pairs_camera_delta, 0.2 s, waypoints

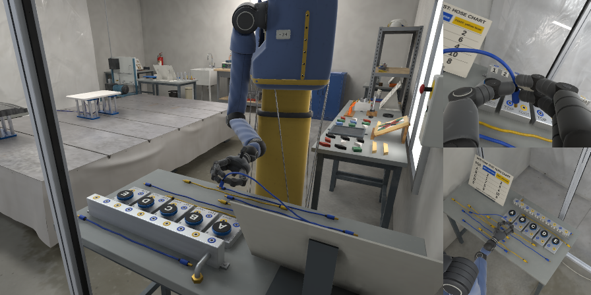R 3 118 1049, -45 34 -82, -86 -41 30, 2, tips 0 -15 158, 15 6 160, -15 14 160. Base. Camera 605, 0 -94 -34

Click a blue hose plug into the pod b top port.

position x=-45 y=+49 z=-33 rotation rx=-3.2 ry=+3.9 rz=-14.4 grip=-2 thumb thumb_x=+0 thumb_y=+8 thumb_z=-4 index index_x=+0 index_y=-6 index_z=-4 middle middle_x=+0 middle_y=-8 middle_z=-4 | base forward=+0 left=+0 turn_left=+0.0
